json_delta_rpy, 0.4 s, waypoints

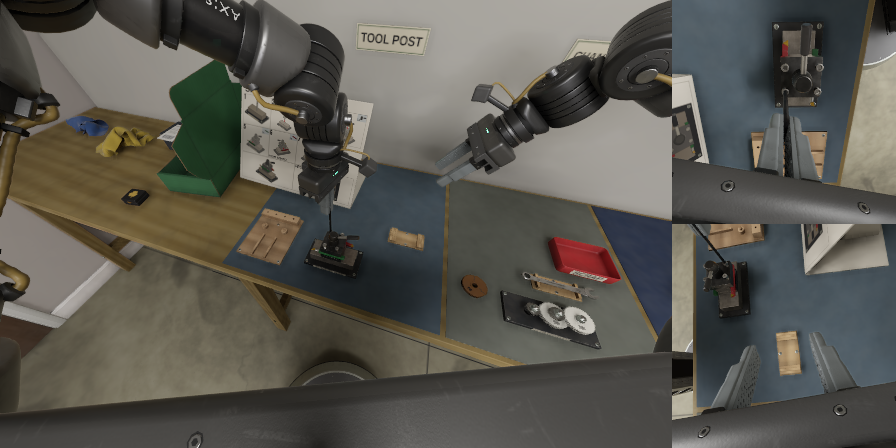R 504 -271 245, 18 55 -82, 95 -31 0, 50. L 477 -11 180, -1 0 -100, -80 60 0, 4. Base. Head -4 51. Camera 126 -6 559, 62 -5 -78, -8 -100 0

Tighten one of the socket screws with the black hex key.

{"right": {"position": {"x": -0.1, "y": 0.3, "z": 0.1}}, "left": {"position": {"x": 3.3, "y": -5.1, "z": -1.2}, "rotation": {"roll": 0.0, "pitch": -0.1, "yaw": -41.9}, "grip": 0.00}, "base": {"forward": -0.1, "left": 0.0, "turn_left": 0.0}, "head": {"pan": -0.1, "tilt": 0.0}}
